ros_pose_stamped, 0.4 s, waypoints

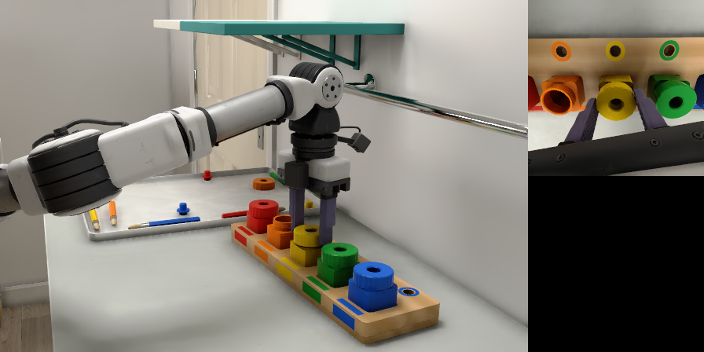R 744 -235 80, 0 0 -100, 32 -95 0, 52. Base. Camera 355 -1025 402, 35 90 -26, 93 -36 1
pose: {position: {x: 0.7438, y: -0.2349, z: 0.0797}, orientation: {x: 0.987, y: 0.161, z: -0.001, w: 0.001}}
gripper: {position: 0.0520}
base: {forward: 0.0000, left: 0.0000, turn_left: 0.000}

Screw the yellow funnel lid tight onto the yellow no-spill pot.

pose: {position: {x: 0.7433, y: -0.2355, z: 0.0789}, orientation: {x: 0.964, y: -0.267, z: -0.002, w: 0.001}}
gripper: {position: 0.0485}
base: {forward: -0.0001, left: -0.0001, turn_left: 0.000}
